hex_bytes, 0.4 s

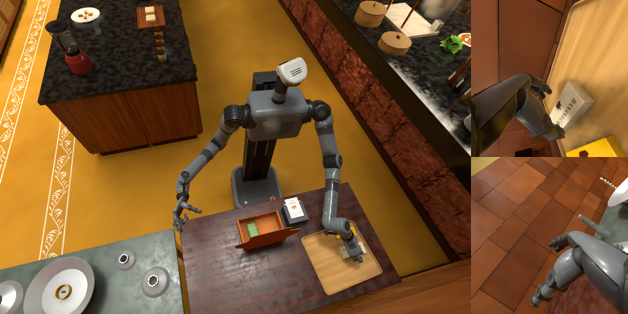R -198 1149 355, 72 -15 -68, -69 -7 -72, 96, tips 17 -13 122, 29 106 123, 6 107 125, -13 40 67. L 653 1352 262, 56 82 13, -22 0 98, 76, tips 17 -1 124, 28 -93 125, 6 -93 124, -13 -40 67. Base. Camera 1419, 1 85 52, 100 -2 0

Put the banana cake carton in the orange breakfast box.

8008008008008008000008008008008008008008008008008008008008A77E99A080080080034F800800800800800800800800800800800800800800800
